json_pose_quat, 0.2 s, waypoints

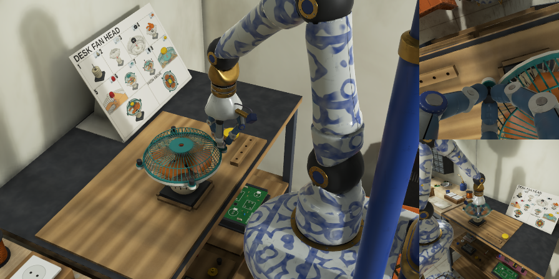R 371 -113 157, 2 0 -100, 73 68 2, 6, tips 0 -11 146, 9 6 145, -10 6 145. Base. Camera -107 801 960, 39 -69 -61, -88 -47 -4
{"arm": {"position": [0.371, -0.113, 0.157], "rotation": [0.011, 0.401, 0.916, 0.004], "gripper": 0.006, "thumb": [0.000, -0.011, 0.146], "index": [0.009, 0.006, 0.145], "middle": [-0.010, 0.006, 0.145]}, "base": [0.000, 0.000, 0.000]}

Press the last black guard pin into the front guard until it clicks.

{"arm": {"position": [0.372, -0.113, 0.150], "gripper": 0.032, "thumb": [0.000, 0.019, 0.125], "index": [-0.023, -0.014, 0.115], "middle": [0.023, -0.015, 0.115]}}
